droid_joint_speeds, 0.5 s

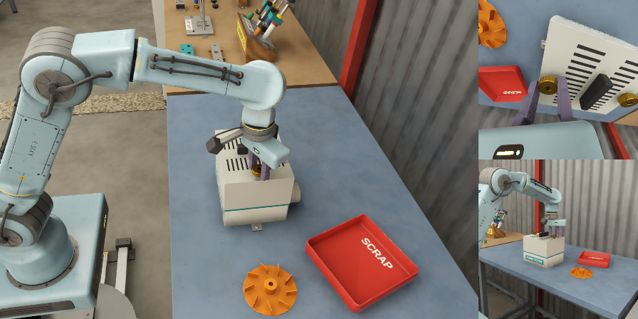R joints 9 23 10 84 -30 88 -54, 573 -20 167, 0 0 -100, -49 87 0, 29. Torso joints 394. Base. Camera 437 -581 715, 13 72 -68, 99 -15 3

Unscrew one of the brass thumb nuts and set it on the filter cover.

[0.28, 0.00, 0.35, 0.04, -0.15, 0.00, -1.87, 1.00, 0.000, 0.000, 0.000, 0.000]
